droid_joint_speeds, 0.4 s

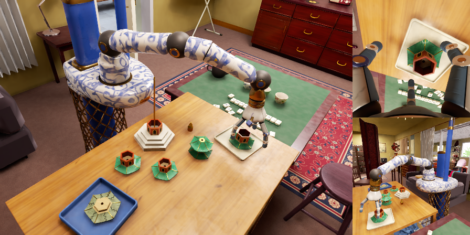R joints -13 71 20 40 -27 64 -136, 708 202 75, 15 -4 -99, -95 26 -16, 131, tips 0 -73 146, 64 37 147, -63 36 146. Torso joints 583. Base. Camera 930 -557 757, -49 59 -64, 73 68 5

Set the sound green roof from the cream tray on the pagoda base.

[-0.01, 0.18, -0.02, -0.06, -0.02, -0.13, 0.01, 0.08, 0.000, 0.000, 0.000, 0.000, 0.000, 0.000, 0.000, 0.000, 0.000, 0.000, 0.000, 0.000, 0.000]
